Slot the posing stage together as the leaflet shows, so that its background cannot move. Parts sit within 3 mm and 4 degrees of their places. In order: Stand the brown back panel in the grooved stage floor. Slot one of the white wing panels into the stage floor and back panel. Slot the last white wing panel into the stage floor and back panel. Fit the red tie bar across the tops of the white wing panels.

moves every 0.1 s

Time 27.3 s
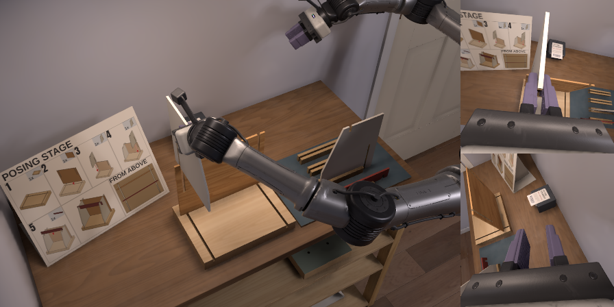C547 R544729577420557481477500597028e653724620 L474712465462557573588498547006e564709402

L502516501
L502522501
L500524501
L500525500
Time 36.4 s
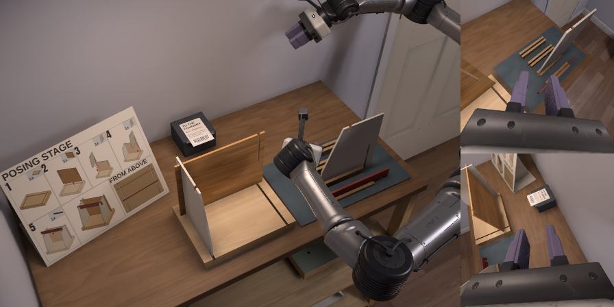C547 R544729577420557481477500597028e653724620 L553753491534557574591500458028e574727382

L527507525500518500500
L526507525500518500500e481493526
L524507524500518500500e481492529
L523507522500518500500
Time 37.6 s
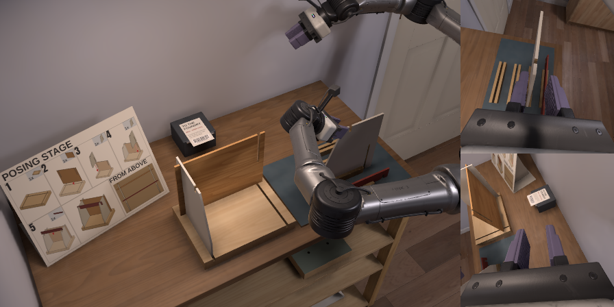C547 R544729577420557481477500597028e653724620 L578760515573557537546500411028e555725417

Le500497501
L500500500500500500500
hold
L501502501
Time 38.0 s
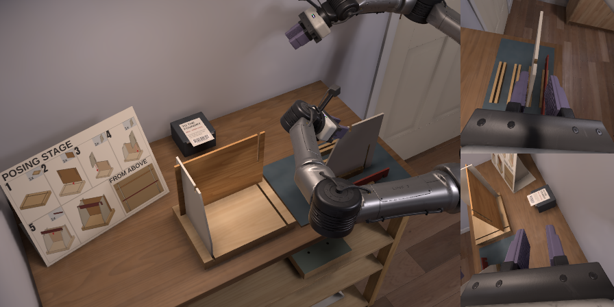C547 R544729577420557481477500597028e653724620 L578760515573557537546500411028e555724417

L508507504
L516514508
L522518511
L523519513500500500491
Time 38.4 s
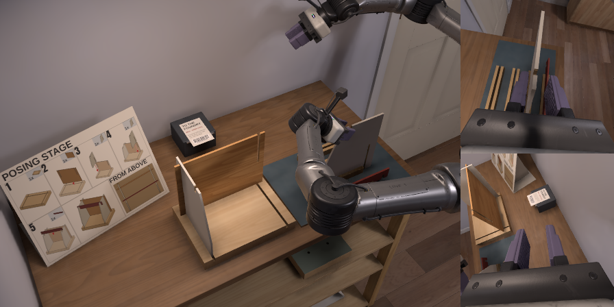C547 R544729577420557481477500597028e653724620 L585766519573557537545500411028e554726420

L521516511e497502513
Re501497500 L516512508
L508506504
hold
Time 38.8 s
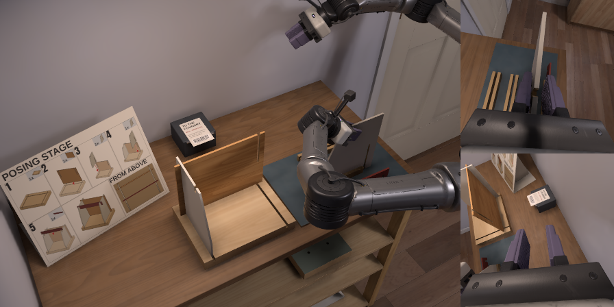C547 R544729577420557481477500597028e653723620 L591771522573557537546500411019e553727425

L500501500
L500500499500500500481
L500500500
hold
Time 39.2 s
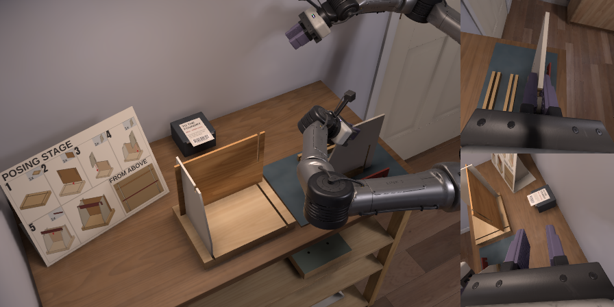C547 R544729577420557481477500597028e653723620 L591771522573557537546500411006e553727425

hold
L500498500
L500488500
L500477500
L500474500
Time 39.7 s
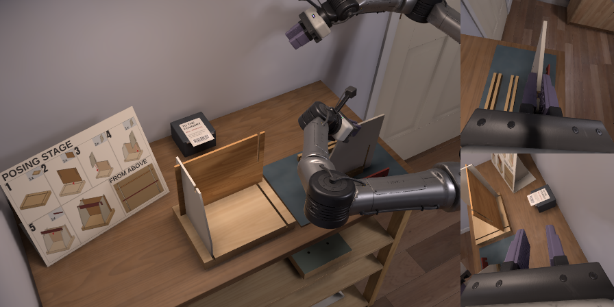C547 R544729577420557481477500597028e653723620 L591766522573558537546500411007e553725424

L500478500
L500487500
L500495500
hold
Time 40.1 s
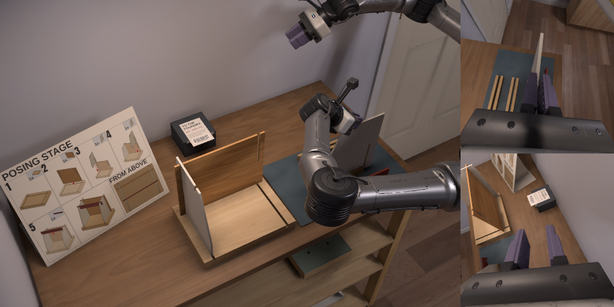C547 R544729577420557481477500597028e653723620 L591760522573558537546500411006e554722423

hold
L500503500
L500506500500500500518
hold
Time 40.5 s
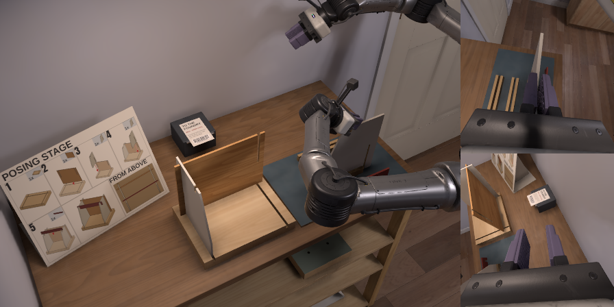C547 R544729577420557481477500597028e653723620 L591761522573558537546500411006e554723424

hold
hold
hold
hold
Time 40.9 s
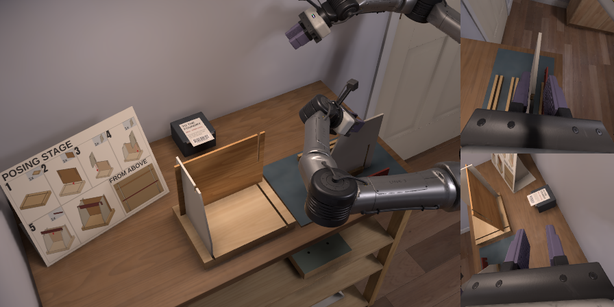C547 R544729577420557481477500597028e653723620 L591761522573557537546500411024e553723424

hold
hold
L499507500500500500504
L499513500
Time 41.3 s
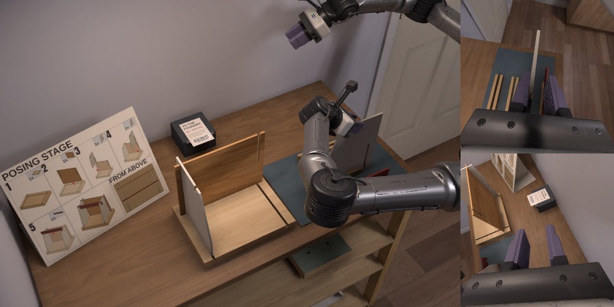C547 R544729577420557481477500597028e653723620 L590763522573557537546500411024e553723424

L500515500
L500515499500500500495
L499515499e499505501
L499513500e499503502
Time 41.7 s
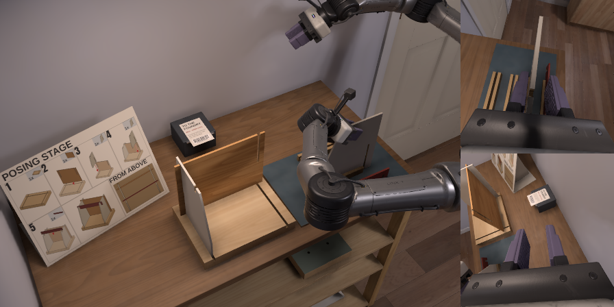C547 R544729577420557481477500597028e653723620 L590769521573557537546500411027e553727424

L499508500
hold
hold
L500499500500500500481
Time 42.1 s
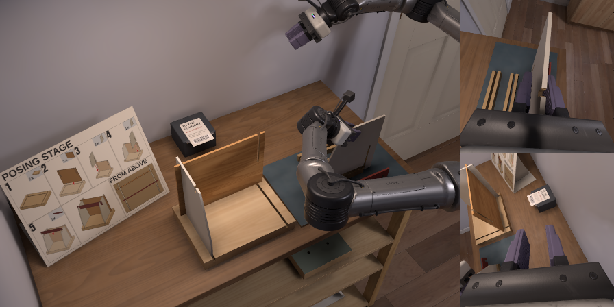C547 R544729577420557481477500597028e653722620 L590771521573557537546500411015e553727424

hold
hold
hold
L500498500
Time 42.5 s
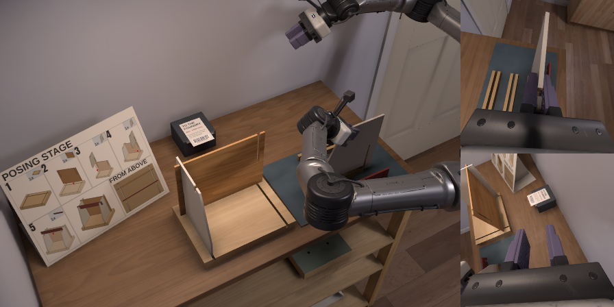C547 R544729577420557481477500597028e653722620 L590771521573557537546500411006e553727424

L500488500
L500477500
L500474500
L500477500
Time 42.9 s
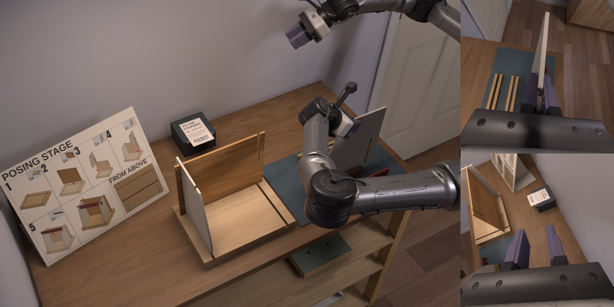C547 R544729577420557481477500597028e653722620 L590762521573558537546500411006e553724423

L500486500
hold
hold
hold
L496492494501495500500
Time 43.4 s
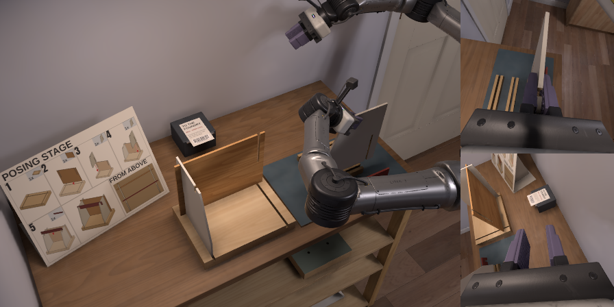C547 R544729577420557481477500597028e653722620 L590759521573557537546500411006e554723423

L491483487501489500500e509490474
L487478481500484500500
L486476479500482500500
L485474478500481500500
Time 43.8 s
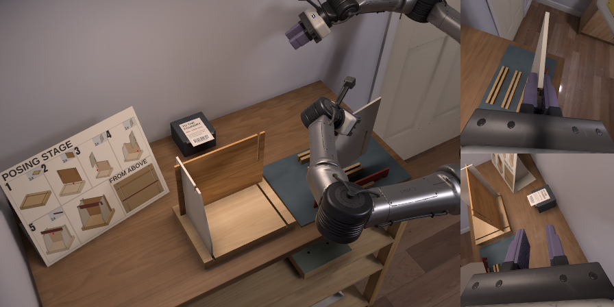C547 R544729577420557481477500597028e653723620 L585751514563557553564501423006e559719408

L483473478500481500500
L482472478500481500500
L482472478500481500500
L481471479501481500500
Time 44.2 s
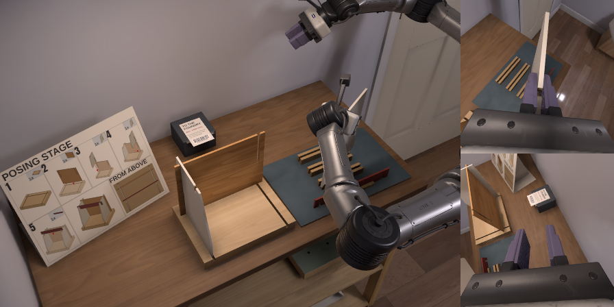C547 R544729577420557481477500597028e653723620 L578739504545558568584501445006e568717392

L479469480501482500500
L477467481500482500500
L475467482500481500500
L473467485500480501500e512495489
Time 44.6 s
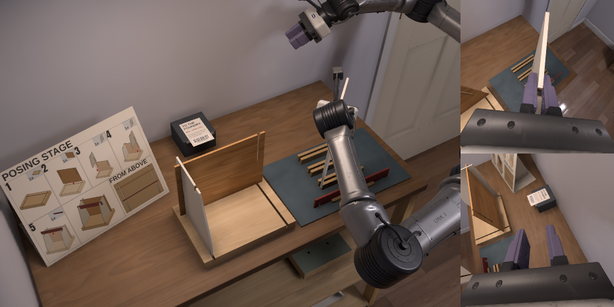C547 R544729577420557481477500597028e653723620 L568725496523557578596501471006e576718382

L471466487500481501500e509492493
L468467491501481500500e505490498
L465471495501481500500
L464476499500481501500
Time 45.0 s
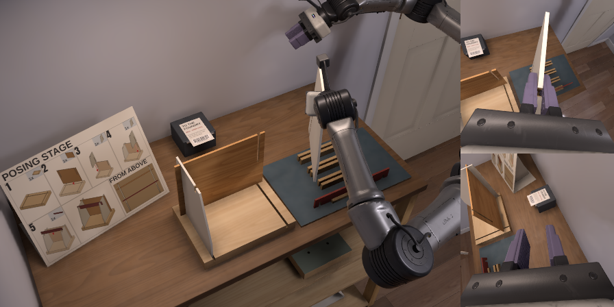C547 R544729577420557481477500597028e653723620 L554711491499557582600501500006e578713381

L463481502500481501500
L463488504500480501500
L464494505500481500500
L467499505500482500500
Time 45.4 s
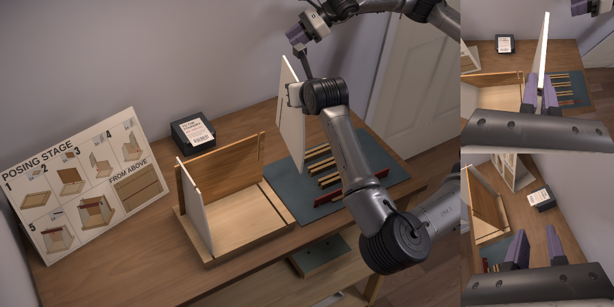C547 R544729577420557481477500597028e653723620 L538705492476558578596502529006e576708385

L472504505500483501500
L481508503500488501500
L490510502500493500500e500496502
L496507501
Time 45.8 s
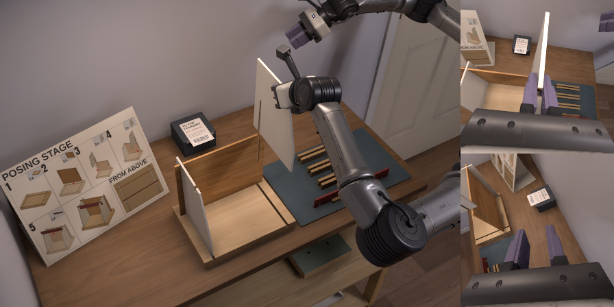C547 R544729577420557481477500597028e653723620 L529708494461557572589502546006e575706388

hold
L500501500
hold
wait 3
L500503500
